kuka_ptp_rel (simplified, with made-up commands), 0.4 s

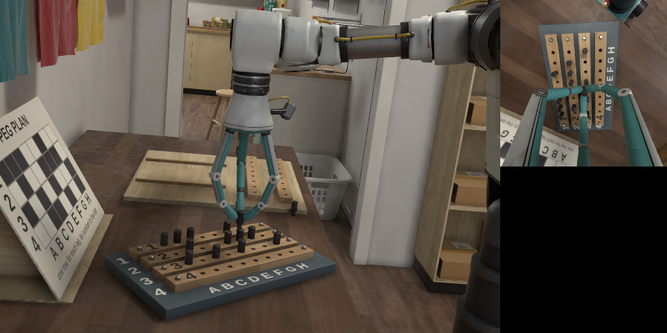R joints 82 17 -83 111 82 -97 -4, 489 68 101, -1 0 -100, -12 99 0, 9, tips 0 -9 198, 10 5 199, -10 6 199. Torso joints 332. Base. Camera 471 1026 453, 1 -96 -27, -100 -3 9

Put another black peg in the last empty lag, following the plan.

PTP_REL {A1 -0.32, A2 -5.56, A3 -2.00, A4 -5.83, A5 -1.35, A6 1.89, A7 -0.05}
GRIP(0.0)
